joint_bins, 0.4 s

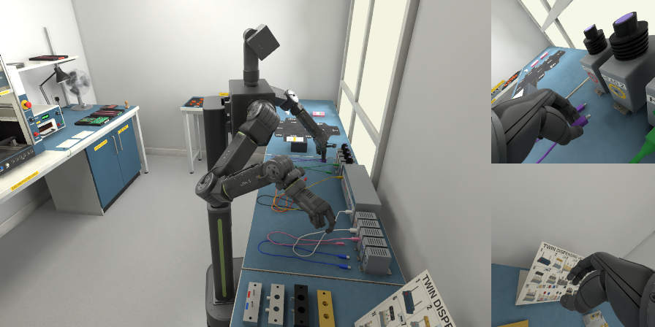R joints -45 21 84 132 52 -72 18, 182 -600 1161, 25 -17 -95, 60 -75 29, 25, tips 12 20 105, 20 58 105, 5 58 105, -8 33 55, -18 32 50. L joints 68 40 -119 67 43 -57 134, 548 391 852, 9 -3 -100, -35 -94 -1, 7, tips 12 -30 104, 19 -49 105, 5 -49 105, -8 -34 48, -18 -34 43. Torso joints 882. Base. Camera -83 -1223 1698, 8 88 -46, 100 -9 -1

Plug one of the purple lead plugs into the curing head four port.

128 128 127 128 127 128 128 79 128 128 128 128 128 128 128 128 128 128 128 128 128 128 128 131 118 134 171 128 80 167 0 128 128 128 128 128 128 128 128 128 128 128 128 128 127 127 129 128 128 128
